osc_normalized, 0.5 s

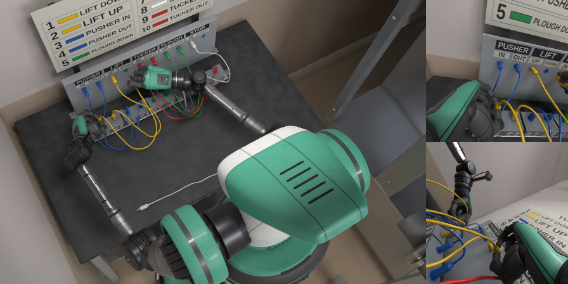R 632 79 154, 67 56 -50, -3 69 73, 2, tips 18 35 106, 19 58 108, 6 45 63, -10 43 56, -22 42 51. L 594 219 78, 20 -72 -67, -97 -26 -1, 2, tips 17 -35 106, 19 -58 108, 7 -45 62, -10 -43 55, -22 -42 51. Base. Camera -141 326 1492, 31 -26 -91, -51 -86 7

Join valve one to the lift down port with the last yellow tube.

[0.134, 0.006, -0.041, 0.006, -0.001, -0.006, 1.00, 0.004, 0.007, -0.005, 0.000, -0.007, 0.000, 0.000, 0.000, 0.000, 0.000, 0.000, 0.000, 0.000, 0.000, 0.000, 0.000, 0.000, 0.000, 0.000, 0.000, 0.000, 1.00, 0.000, 0.000, 0.000, 0.000, 0.000, 0.000, 0.000, 0.000, 0.000, 0.000, 0.000, 0.000, -0.002, 0.000, 0.008, 0.000, 0.000, 0.000]
